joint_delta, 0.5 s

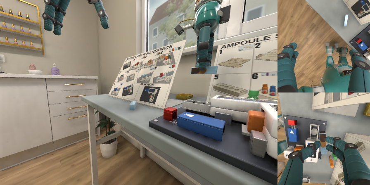R joints 137 69 -71 111 111 -99 103, 473 -131 143, 2 -1 -100, 89 -46 2, 11, tips 0 -16 145, 12 12 146, -12 12 146. L joints 144 81 -60 114 -55 113 -15, 407 205 241, 0 0 -100, 0 -100 0, 126, tips 0 75 145, 12 -74 147, -12 -74 147. Torso joints 230. Base. Camera 175 13 96, 98 14 -12, 14 -99 0

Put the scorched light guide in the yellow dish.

R564470454233493421029489t500514494i500490496m500490496 L500500500500500500499500 B500500500
